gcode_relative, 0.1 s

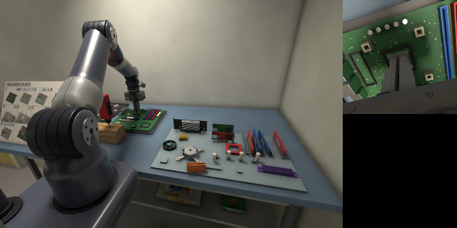R 632 140 38, 0 0 -100, 3 -100 0, 3. Base. Camera -183 -334 424, 86 28 -42, 27 -96 -7

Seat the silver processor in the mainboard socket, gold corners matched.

G91 G1 X0.0 Y0.0 Z3.5 A0.0 B0.0 C0.0 S6.6
